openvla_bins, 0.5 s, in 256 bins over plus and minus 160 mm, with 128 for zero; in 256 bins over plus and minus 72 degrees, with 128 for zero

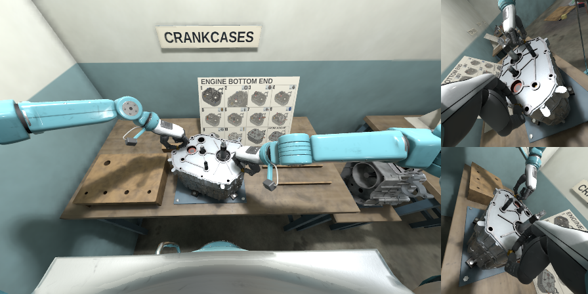R 82 80 529, 0 61 79, -74 -53 41, 1, tips 18 34 107, 19 55 108, 6 45 63. L -168 3 588, 0 61 79, -98 17 -14, 0, tips 19 -34 107, 19 -55 108, 6 -44 69. Base. Camera 653, 0 -61 -79

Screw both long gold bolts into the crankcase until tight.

130 129 127 128 180 196 0 128 128 128 128 128 128 128 128 128 129 131 127 128 190 209 0 128 128 128 128 128 128 128 128 128 128 128 128
